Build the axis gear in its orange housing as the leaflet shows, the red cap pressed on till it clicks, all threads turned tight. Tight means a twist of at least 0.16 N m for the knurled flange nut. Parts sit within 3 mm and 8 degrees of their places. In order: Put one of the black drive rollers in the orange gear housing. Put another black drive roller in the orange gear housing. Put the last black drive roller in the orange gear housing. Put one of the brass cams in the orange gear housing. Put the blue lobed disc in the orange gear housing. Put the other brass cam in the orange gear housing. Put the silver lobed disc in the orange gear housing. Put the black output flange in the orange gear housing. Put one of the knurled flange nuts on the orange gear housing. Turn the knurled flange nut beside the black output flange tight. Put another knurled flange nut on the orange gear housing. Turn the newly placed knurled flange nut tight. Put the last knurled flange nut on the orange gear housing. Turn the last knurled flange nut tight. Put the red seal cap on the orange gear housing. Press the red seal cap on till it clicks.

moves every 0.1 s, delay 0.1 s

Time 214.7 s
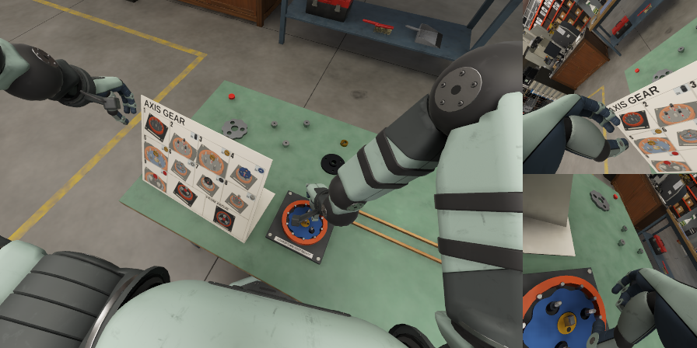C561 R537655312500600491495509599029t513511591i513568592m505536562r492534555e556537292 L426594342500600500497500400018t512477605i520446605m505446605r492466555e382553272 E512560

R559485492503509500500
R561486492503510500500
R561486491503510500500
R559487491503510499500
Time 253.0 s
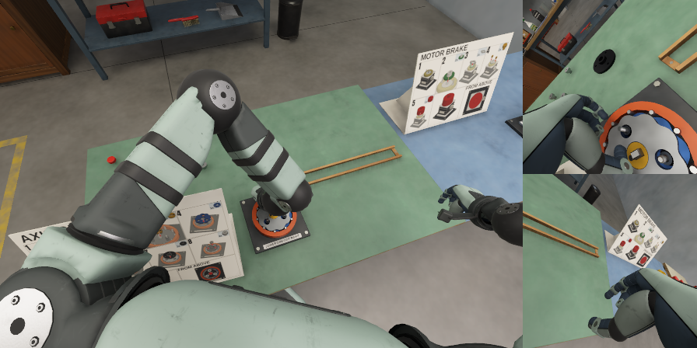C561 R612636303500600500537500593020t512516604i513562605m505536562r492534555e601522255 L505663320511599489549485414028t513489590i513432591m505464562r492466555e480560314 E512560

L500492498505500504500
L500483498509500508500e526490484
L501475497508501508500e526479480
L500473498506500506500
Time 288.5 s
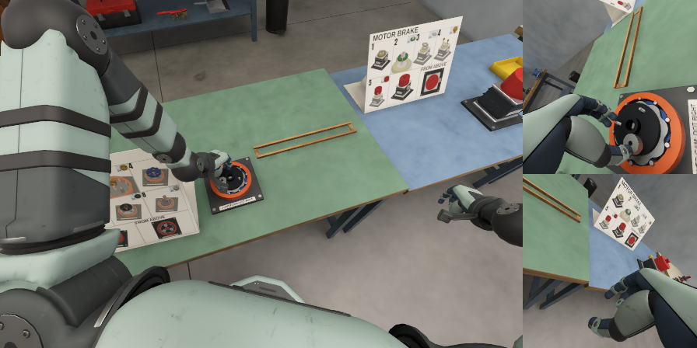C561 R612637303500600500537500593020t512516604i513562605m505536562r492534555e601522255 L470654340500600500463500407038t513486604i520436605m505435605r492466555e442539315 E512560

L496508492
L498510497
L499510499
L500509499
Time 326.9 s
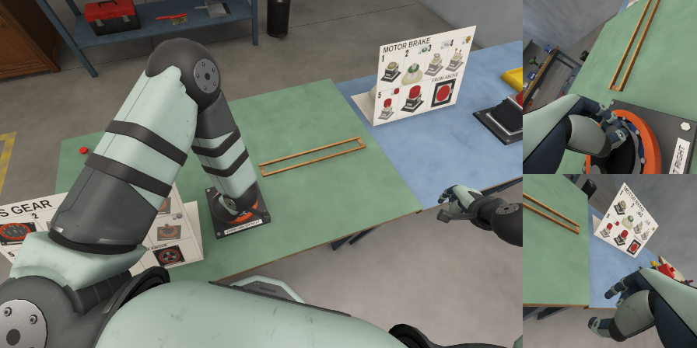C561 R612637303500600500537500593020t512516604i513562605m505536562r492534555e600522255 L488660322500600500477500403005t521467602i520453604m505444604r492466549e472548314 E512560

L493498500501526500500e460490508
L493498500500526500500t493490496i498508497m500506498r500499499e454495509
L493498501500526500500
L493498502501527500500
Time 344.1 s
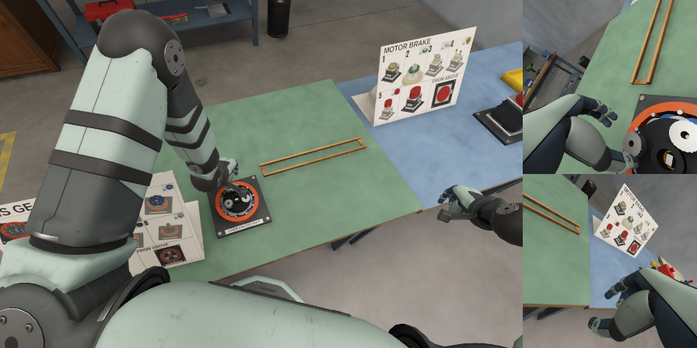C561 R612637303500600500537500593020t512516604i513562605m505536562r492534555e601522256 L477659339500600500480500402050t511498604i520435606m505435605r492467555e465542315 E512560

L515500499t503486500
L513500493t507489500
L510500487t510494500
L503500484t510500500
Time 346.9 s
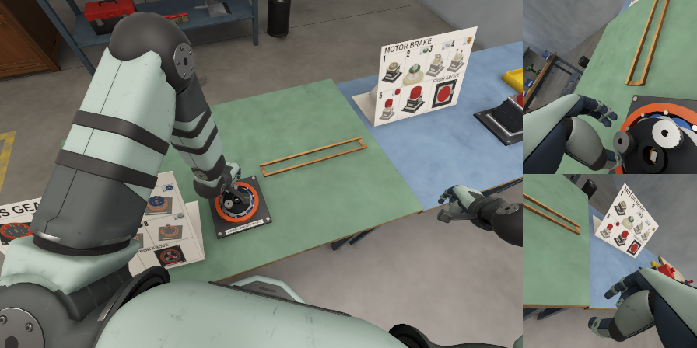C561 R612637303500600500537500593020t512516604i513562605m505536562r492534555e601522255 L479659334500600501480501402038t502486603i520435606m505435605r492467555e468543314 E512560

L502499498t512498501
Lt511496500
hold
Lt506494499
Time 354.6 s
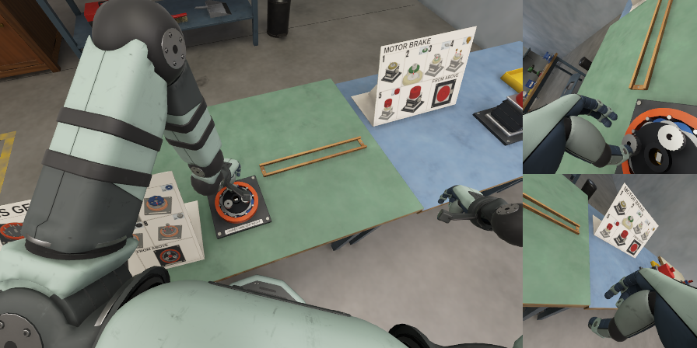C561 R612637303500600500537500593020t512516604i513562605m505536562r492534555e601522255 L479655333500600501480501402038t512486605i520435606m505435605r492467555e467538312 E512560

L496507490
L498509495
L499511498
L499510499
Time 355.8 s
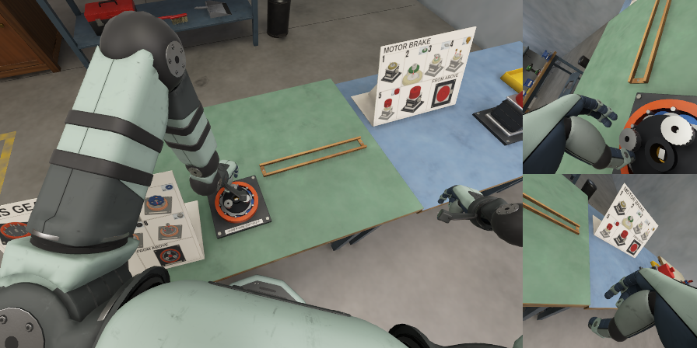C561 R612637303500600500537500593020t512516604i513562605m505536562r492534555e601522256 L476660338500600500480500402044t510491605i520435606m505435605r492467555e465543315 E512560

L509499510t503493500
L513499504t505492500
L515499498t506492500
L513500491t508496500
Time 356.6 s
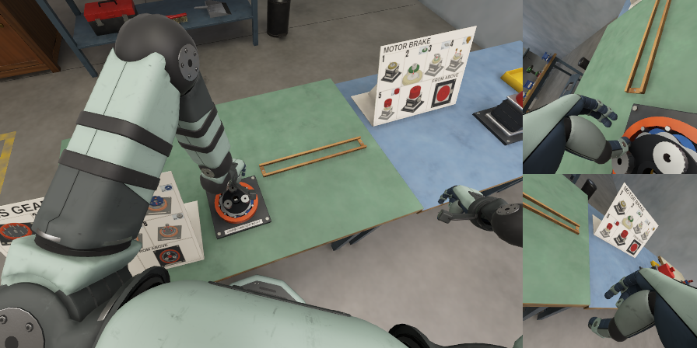C561 R612637303500600500537500593020t512516604i513562605m505536562r492534555e601522255 L482660336500600501480501402032t518479604i520435606m505435605r492467555e469543314 E512560

L486500494t497509501
L485500498t494510501
L484500503t493513501
L486501507t490514501
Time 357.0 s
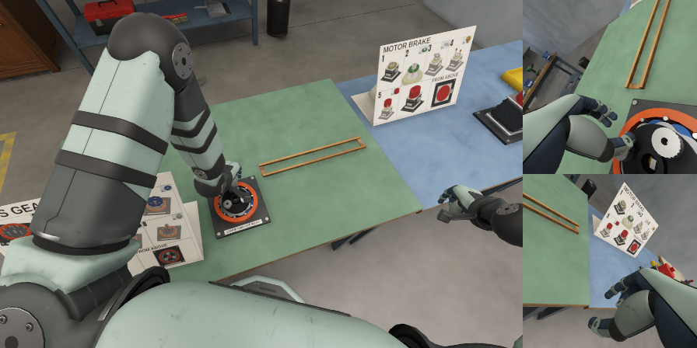C561 R612637303500600500537500593020t512516604i513562605m505536562r492534555e600522255 L478659336501600501480501402033t527481603i520435606m505435605r492467555e465543314 E512560

L489501510t485514501
L494501510t482511501
L498501509t479507501
L502501505t477502501
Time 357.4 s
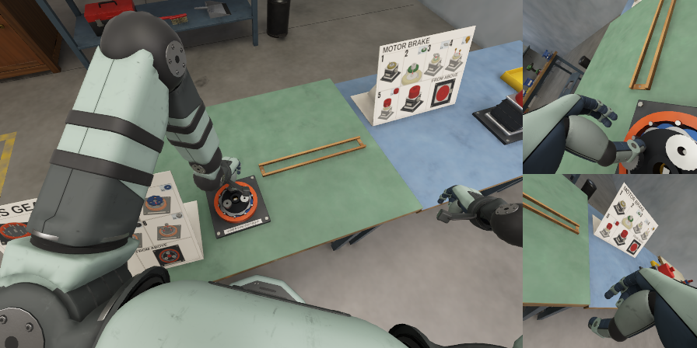C561 R611637303500600500537500593020t512516604i513562605m505536562r492534555e600522256 L479660340501600500481501402047t528495604i520435606m505435605r492467555e464543315 E512560

L505501500t476497500
L505501495t477493500
L502501491t478490499
L497501487t479489497
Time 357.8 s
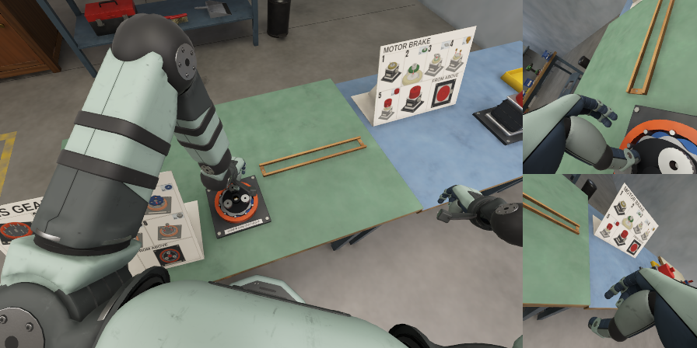C561 R612637303500600500537500593020t512516604i513562605m505536562r492534555e600522256 L483660338501600501481501402045t514492605i520435606m505435605r492467555e468543314 E512560

L493501486t482491497
L485501487t484494497
L480501489t485499497
L480501488t485504498
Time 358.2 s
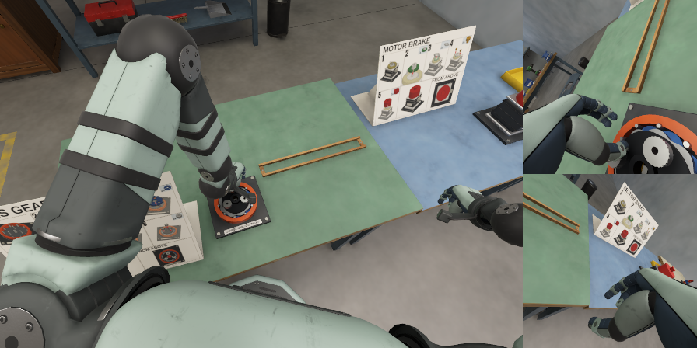C561 R611637303500600500537500593020t512516604i513562605m505536562r492534555e599522255 L481659334502600501480501402029t513477604i520435606m505435605r492467555e468543314 E512560

L482501488500499502500t482510498
L485502490499489502500t480515499
L487502492499477502500t478520499e517509498
L488501493499470502500t477524499e518513498
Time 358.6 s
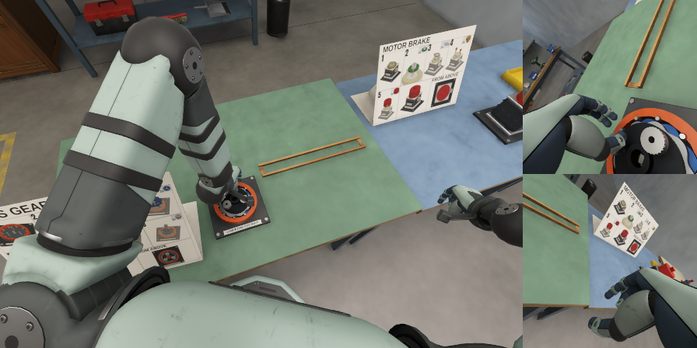C561 R611637302500600500537500593020t512516604i513562605m505536562r492534555e599522255 L479659332502600501497501400022t517470602i520435606m505435605r492467555e471544313 E512560

L488501494499463502500t476527499
L496500499501457501500t494512500e519513497
L501500500501452501500t509498502e510515501
L503500499500451501500t514497503
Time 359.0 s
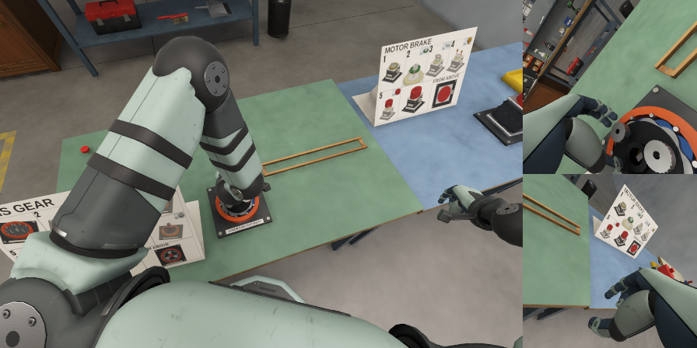C561 R612636303500600500537500593020t512516604i513562605m505536562r492534555e602522255 L478660331500600500553500415043t499491603i520435606m505435605r492467555e479550313 E512560

L501499500501450501500t514495502
L499499499501451500500
L498500498500452500500
L498500499500453500500
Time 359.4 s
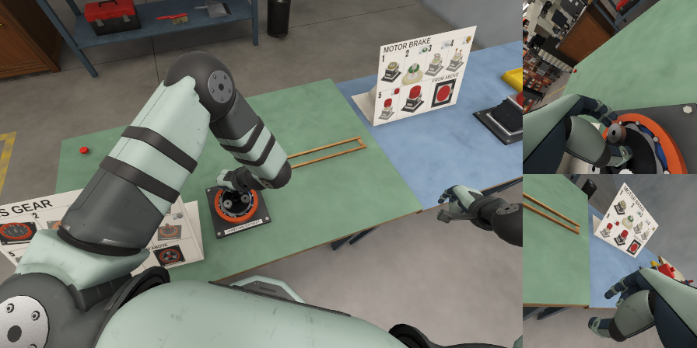C561 R612637303500600500537500593020t512516604i513562605m505536562r492534555e600522255 L478660331500600501596500471039t512487605i520435606m505435605r492467555e478555314 E512560

L499500499500453500500
L499500499500455500500e494514505
L499499499499469500500
hold
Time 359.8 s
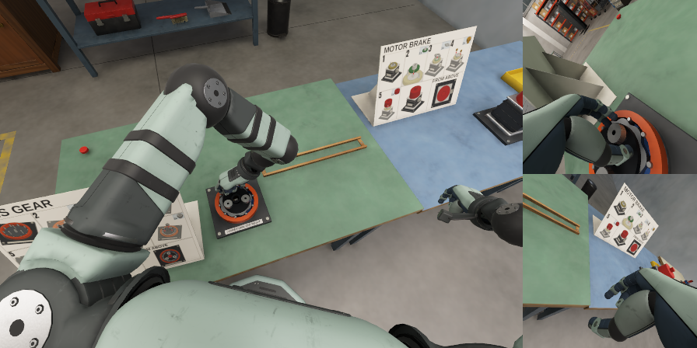C561 R612637303500600500537500593020t512516604i513562605m505536562r492534555e601522255 L478660331500600501596500527039t513486605i520435606m505435605r492467555e476559316 E512560

L499499499500498500500
hold
L499500499t500498500i500502500m500502500
Lt500495500i500506500m500505500
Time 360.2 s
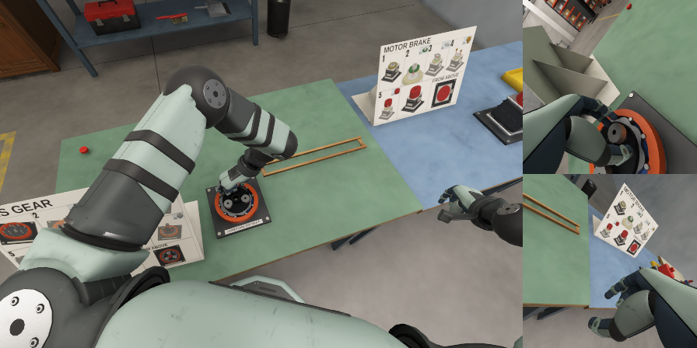C561 R612636303500600500537500593020t512516604i513562605m505536562r492534555e601522255 L478659331500600501595500532039t513486605i520435606m505435605r492467555e476560316 E512560

hold
Lt500494500i500507500m500505500
Lt500495500i500507500m500505500
Lt500495500i500507500m500505500
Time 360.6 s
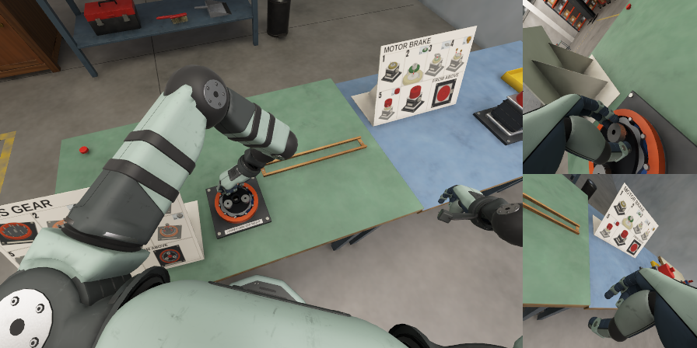C561 R612636303500600500537500593020t512516604i513562605m505536562r492534555e601522255 L478660331500600501595500532025t513480605i520443606m505441605r492467555e476560316 E512560

Lt500494500i500507500m500505500
Lt500495500i500502500m500505500
Li500501499m500500499
Lt500492498i499506498m500504498
Lt501485495i498510497m500507497r500500498
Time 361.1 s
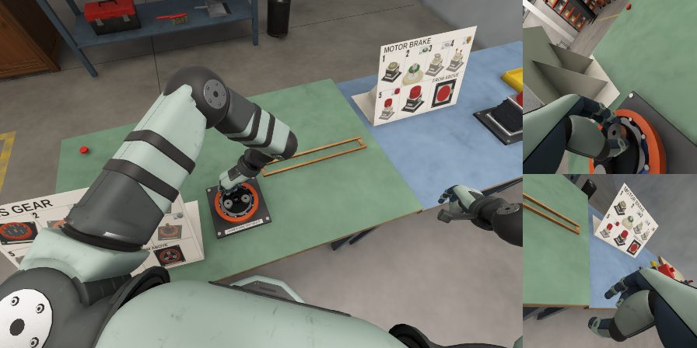C561 R612636303500600500537500593020t512516604i513562605m505536562r492534555e601522255 L478660331500600501595500532019t513477605i520446606m505444606r492467555e476560316 E512560

Lm500508497
L499499498500503500500t501485495i498511497m500509497r500500497
L498499498500521500500
L498499497500541499500t501484495r500500498
L498499497500554499500t501482494i499511497r500500498
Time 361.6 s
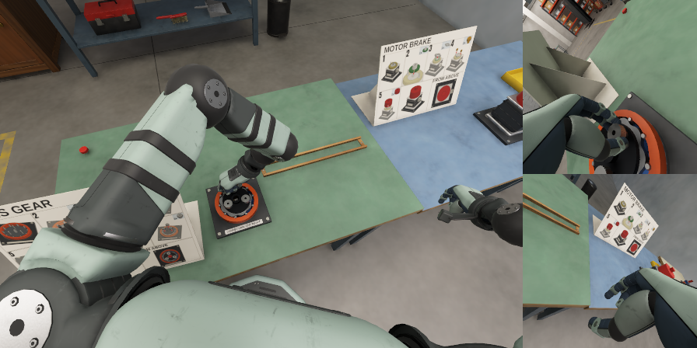C561 R612636303500600500537500593020t512516604i513562605m505536562r492534555e601522255 L478660331500600500599500512016t515476605i520448606m505446605r492466552e478557314 E512560

L498499498500556500500t498480493i498512496m500507497r500500498
L498499498500557500500t494479492r500500498e505486494
L498499498500554500500t491481493r500500498e495492500
L498499496500537500500t488483493m500508497r500499498
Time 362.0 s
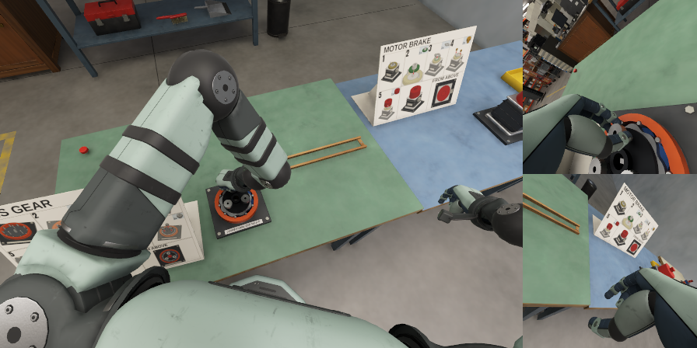C561 R612637303500600500537500593020t512516604i513562605m505536562r492534555e601522255 L478660331500600501584501446012t522473604i520449606m505447604r492466550e480552312 E512560

L497499495500516500500t493485494
hold
Lr500499499
Lt493487495
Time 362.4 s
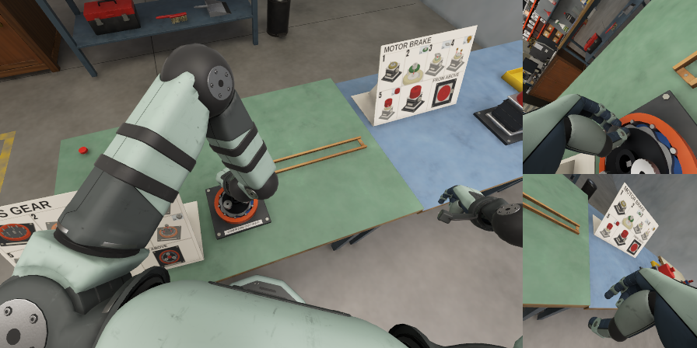C561 R612637302500600500537500593020t512516604i513562605m505536562r492534555e600522254 L478660331500600501562501421007t523468603i520450606m505447604r492465548e479550312 E512560

Lt492493497i499506497m500504498r500500501
Lt491505501i500496499m500497500r500501504
Lt490514502i500489500m500491501r500501507
Lt489515502i500489500m501491501r500501506
Lt490515501i500490500m501492500
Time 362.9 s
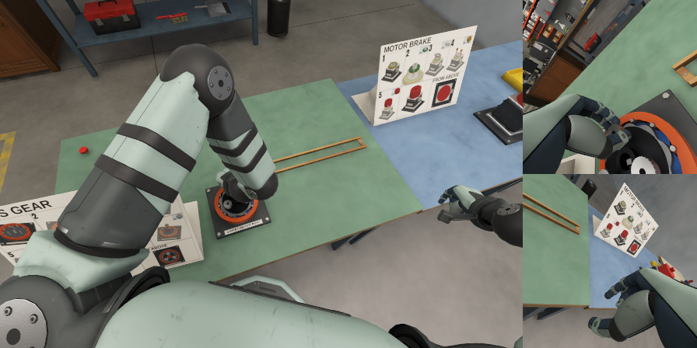C561 R612636303500600500537500593020t512516604i513562605m505536562r492534555e600522255 L477660330500600501562501421025t517479604i520441605m505440605r492466554e479550312 E512560

Lt494508500i500496500m500497500
Lt498502500i500499500
L500499501t500499500i500501500m500501500
L499492500t501498500
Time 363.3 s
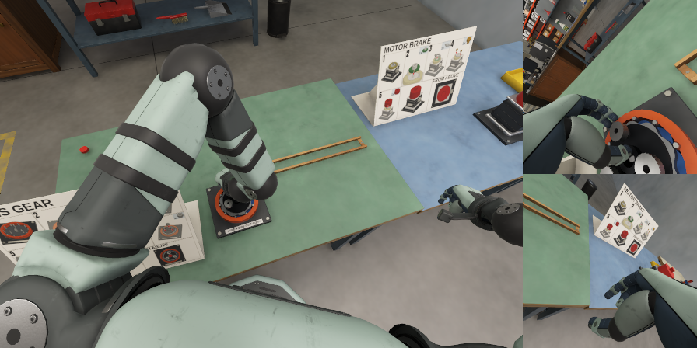C561 R612637303500600500537500593020t512516604i513562605m505536562r492534555e601522255 L478660331500600501562501421035t512485604i520437605m505437605r492466555e479550313 E512560

L498483501
L494478510500502500500
L490478524500505500500
L485487540500508500500
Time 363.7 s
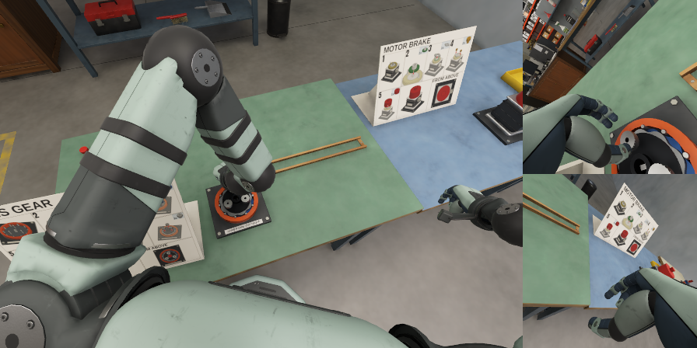C561 R612636303500600500537500593020t512516604i513562605m505536562r492534555e601522256 L476652336500600501559501419034t512484604i520438605m506438605r492466555e473543312 E512560

L481496552500510500500
L478501558500511500500
L478502559500511499500
L478501560500511499500
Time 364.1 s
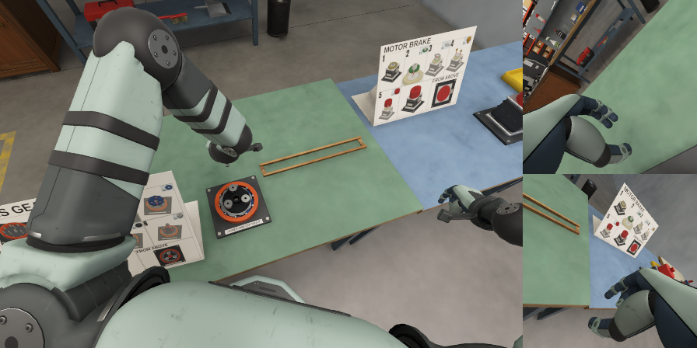C561 R612637303500600500537500593020t512516604i513562605m505536562r492534555e601522255 L469651355500600500549500413033t512484604i520438605m506438605r492466555e464542315 E512560

L478501558500512500500
L474502556501512500500
L468502552501511500500
L456502538500509500500
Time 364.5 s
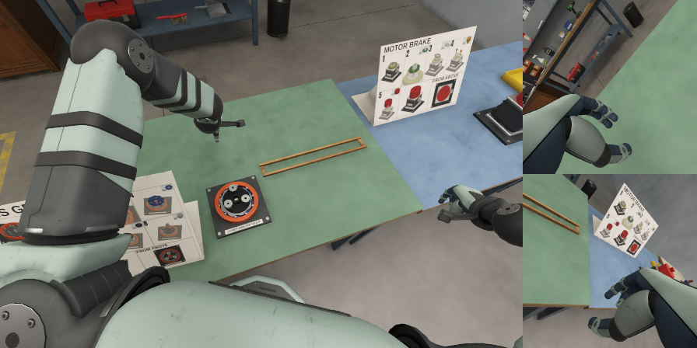C561 R612636303500600500537500593020t512516604i513562605m505536562r492534555e601522255 L457652383500600500532500405033t512484604i520438605m506438605r492466555e450548319 E512560

L445502522500506500500
L438502504501503499500
L438501491
L437501485
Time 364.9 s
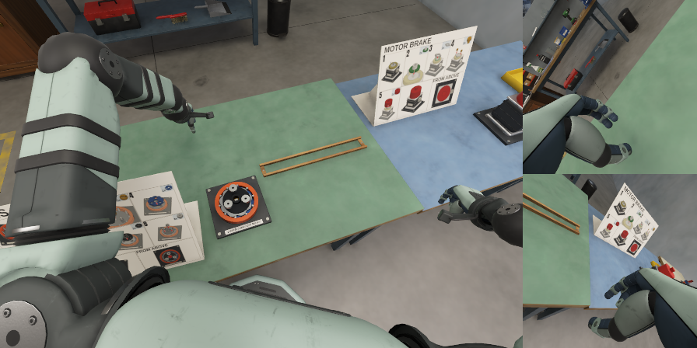C561 R612636303500600500537500593020t512516604i513562605m505536562r492534555e601522255 L433653387500600501527501404033t513484604i520438605m506438605r492466555e435550318 E512560

L438501484500500500500
L439502484
L438501485
L438502485
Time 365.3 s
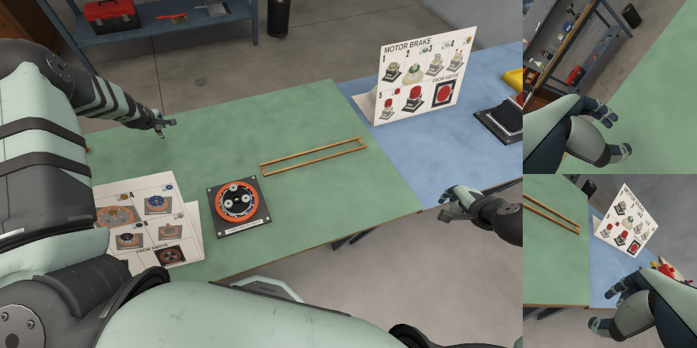C561 R612636303500600500537500593020t512516604i513562605m505536562r492534555e601522255 L407654381500600500526500404033t513484604i520438605m506438605r492466555e420551313 E512560

L438501485
L440501484
L443501485
L451501487
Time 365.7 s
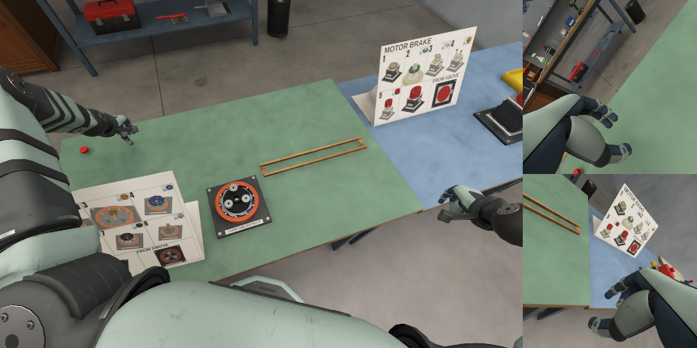C561 R612636303500600500537500593020t512516604i513562605m505536562r492534555e602522255 L385655375500600500526500404033t513484604i520438605m506438605r492466555e410553309 E512560

L461501490
L472500493
L480499494
L490499496
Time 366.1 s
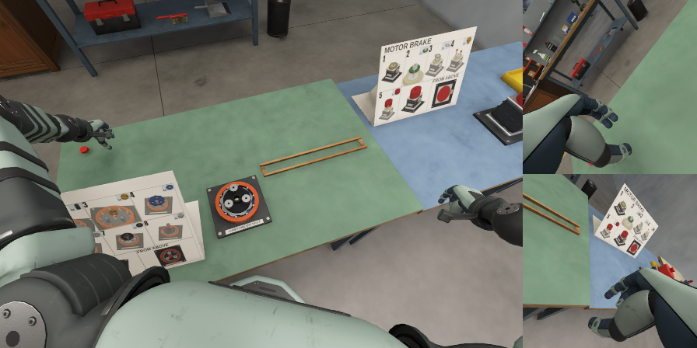C561 R612636303500600500537500593020t512516604i513562605m505536562r492534555e602522255 L369656371500600500526500404033t513484604i520438605m506438605r492466555e402560304 E512560

hold
hold
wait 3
L502498499
hold
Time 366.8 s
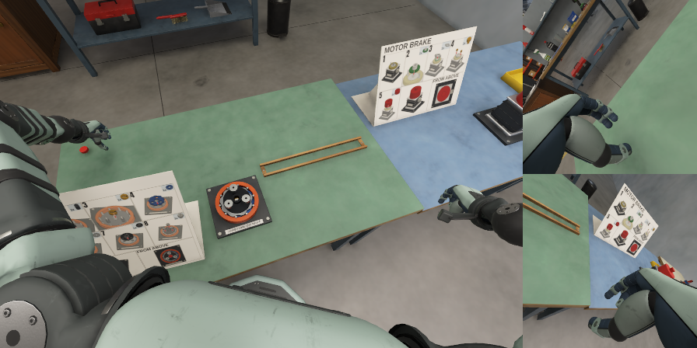C561 R612636303500600500537500593020t512516604i513562605m505536562r492534555e602522255 L368656371500600500527500404033t513484604i520438605m506438605r492466555e401560303 E512560

hold
hold
B500503500
B500512500
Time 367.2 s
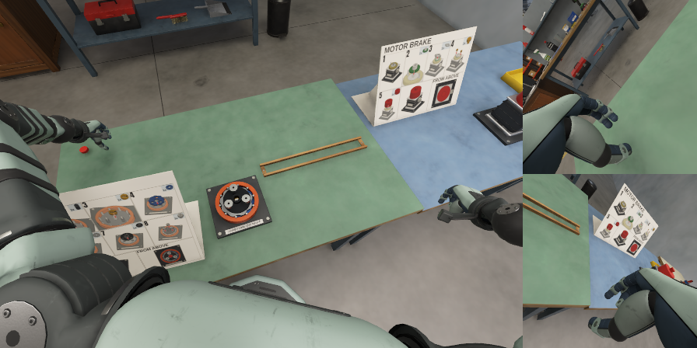C561 R612636303500600500537500593020t512516604i513562605m505536562r492534555e602522255 L369656371500600500527500404033t513484604i520438605m506438605r492466555e401560303 E512560

B500526500
B499540500
B499549501
B499552501
